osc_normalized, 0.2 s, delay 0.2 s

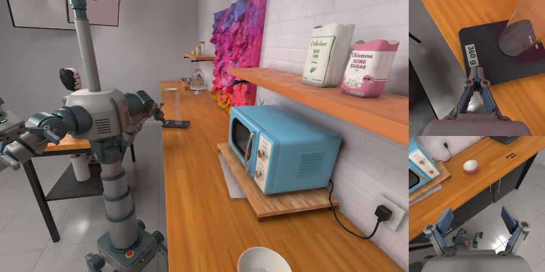R 301 -363 372, 78 26 -56, 20 -96 -18, 96. L -234 662 48, -11 65 -75, 99 17 -1, 0. Base. Camera 906 -536 633, -48 78 -40, 85 53 1

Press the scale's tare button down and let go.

[-0.001, 0.002, 0.001, 0.000, 0.000, 0.000, -1.00, -0.002, -0.011, 0.066, 0.004, -0.001, 0.000, 0.17, 0.000, 0.000, 0.000]
